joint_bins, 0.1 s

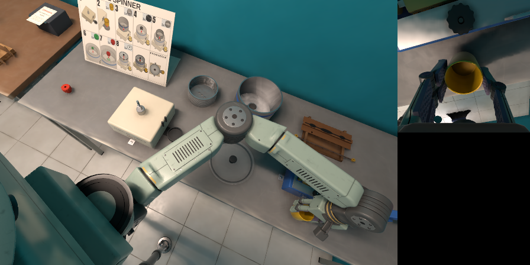R joints 6 98 89 85 82 92 87, 602 -435 53, 0 0 -100, 2 -100 0, 53. Torso joints 574. Base. Camera 322 -133 726, 35 22 -91, 65 -76 7

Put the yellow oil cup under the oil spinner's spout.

126 133 124 129 123 132 125 107 128 128 128 128
